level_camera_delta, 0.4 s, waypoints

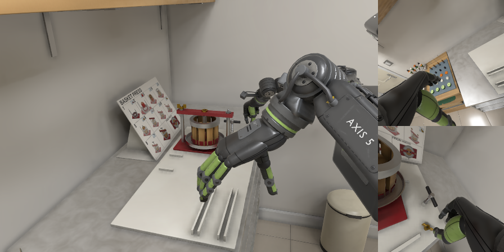R 264 534 1288, -1 100 0, -33 0 95, 12, tips 15 28 125, 15 67 125, 7 43 75, -10 40 66, -21 39 59. L 76 308 442, 0 100 1, 100 0 -9, 96, tips 15 12 123, 21 -106 124, 4 -106 125, -13 -107 122, -28 -104 102. Base. Camera 626, -1 39 92, 100 4 0

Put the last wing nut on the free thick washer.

R512531501500501500501t499500499i500500500m500500500r500500500l501500499 L499501500499501500500 B499500500
